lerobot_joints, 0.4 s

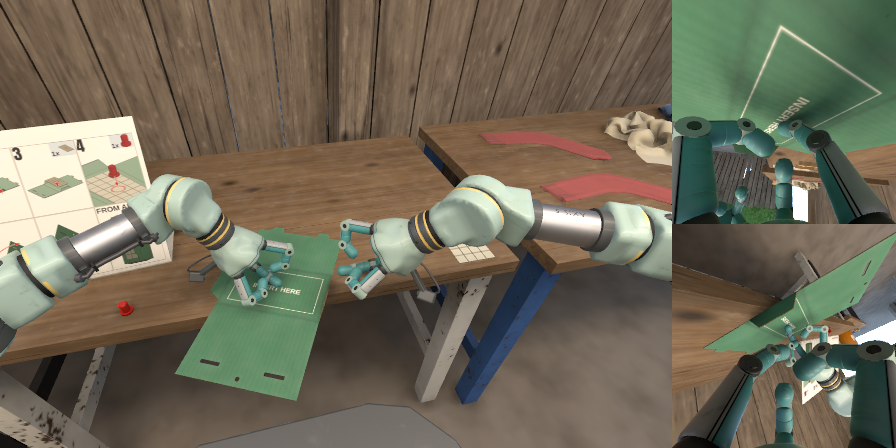R joints 75 59 -80 123 -111 51 135, 477 -119 89, 32 67 -67, -21 74 64, 10, tips 0 0 147, 17 9 108, -17 10 108. L joints 75 24 -78 84 -109 83 66, 539 2 16, -5 -50 -86, 81 48 -33, 10, tips 0 0 146, 17 -9 109, -17 -9 108. Torso joints 249. Base. Camera 107 -20 514, 75 -17 -64, -22 -97 0
{"right_j1.pos": 75.2, "right_j2.pos": 58.6, "right_j3.pos": -80.0, "right_j4.pos": 123.2, "right_j5.pos": -110.5, "right_j6.pos": 51.2, "right_j7.pos": 134.7, "right_grip.pos": 7, "right_thumb_x.pos": 0.0, "right_thumb_y.pos": -0.5, "right_thumb_z.pos": 146.9, "right_index_x.pos": 16.7, "right_index_y.pos": 9.3, "right_index_z.pos": 107.9, "right_middle_x.pos": -16.5, "right_middle_y.pos": 9.7, "right_middle_z.pos": 108.2, "left_j1.pos": 74.6, "left_j2.pos": 24.4, "left_j3.pos": -77.7, "left_j4.pos": 84.2, "left_j5.pos": -109.5, "left_j6.pos": 83.2, "left_j7.pos": 66.0, "left_grip.pos": 7, "left_thumb_x.pos": 0.0, "left_thumb_y.pos": 0.4, "left_thumb_z.pos": 146.1, "left_index_x.pos": 16.7, "left_index_y.pos": -9.4, "left_index_z.pos": 108.5, "left_middle_x.pos": -16.5, "left_middle_y.pos": -9.4, "left_middle_z.pos": 108.5, "t1.pos": 248.5, "forward.pos": 0.0, "left.pos": 0.0, "turn_left.pos": 0.0}

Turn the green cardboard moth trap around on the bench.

{"right_j1.pos": 76.4, "right_j2.pos": 57.2, "right_j3.pos": -80.7, "right_j4.pos": 121.5, "right_j5.pos": -108.0, "right_j6.pos": 52.6, "right_j7.pos": 129.4, "right_grip.pos": 7, "right_thumb_x.pos": 0.0, "right_thumb_y.pos": -0.3, "right_thumb_z.pos": 146.9, "right_index_x.pos": 16.8, "right_index_y.pos": 9.3, "right_index_z.pos": 107.9, "right_middle_x.pos": -16.6, "right_middle_y.pos": 9.8, "right_middle_z.pos": 108.1, "left_j1.pos": 64.4, "left_j2.pos": 32.2, "left_j3.pos": -65.7, "left_j4.pos": 96.6, "left_j5.pos": -112.5, "left_j6.pos": 72.3, "left_j7.pos": 98.0, "left_grip.pos": 12, "left_thumb_x.pos": 0.0, "left_thumb_y.pos": 13.5, "left_thumb_z.pos": 152.2, "left_index_x.pos": 16.9, "left_index_y.pos": -9.7, "left_index_z.pos": 108.7, "left_middle_x.pos": -16.7, "left_middle_y.pos": -9.6, "left_middle_z.pos": 108.6, "t1.pos": 248.4, "forward.pos": 0.1, "left.pos": 0.1, "turn_left.pos": 0.0}
